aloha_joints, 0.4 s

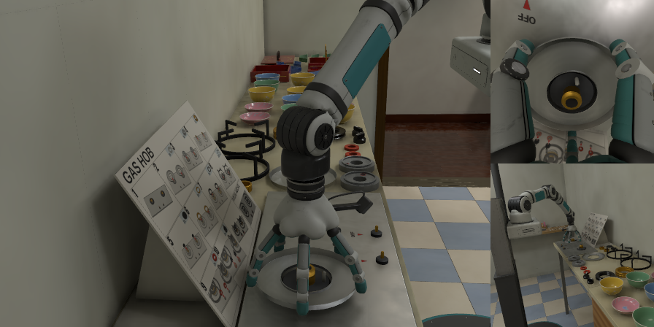R joints -48 72 57 0 50 -3, 518 514 35, 0 0 -100, 62 78 0, 158, tips 0 -94 144, 89 -29 144, 55 75 145, -55 75 145, -89 -29 144. Torso joints 840. Base. Camera 505 1265 521, 13 -93 -35, -99 -13 -4
[-0.840, 1.261, 0.998, 0.003, 0.880, -0.059, 1.00, 0.000, -0.094, 0.144, 0.089, -0.029, 0.144, 0.055, 0.075, 0.145, -0.055, 0.075, 0.145, -0.089, -0.029, 0.144, 0.840, 0.000, 0.000, 0.000]

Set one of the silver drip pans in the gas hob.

[-0.839, 1.275, 0.991, 0.003, 0.874, -0.061, 0.99, 0.000, -0.075, 0.150, 0.064, -0.022, 0.151, 0.041, 0.054, 0.152, -0.041, 0.055, 0.152, -0.063, -0.021, 0.151, 0.840, 0.000, 0.000, 0.000]
